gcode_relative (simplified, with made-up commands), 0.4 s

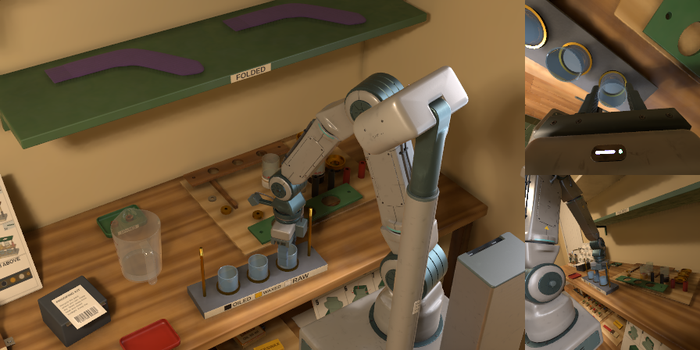R 373 114 59, 0 0 -100, 61 -79 0, 47. Base. Camera -764 872 1328, 68 -41 -60, -53 -85 -1

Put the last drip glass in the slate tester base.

G91 G1 X0.0 Y0.0 Z0.0 A0.0 B0.0 C0.0 S57.4
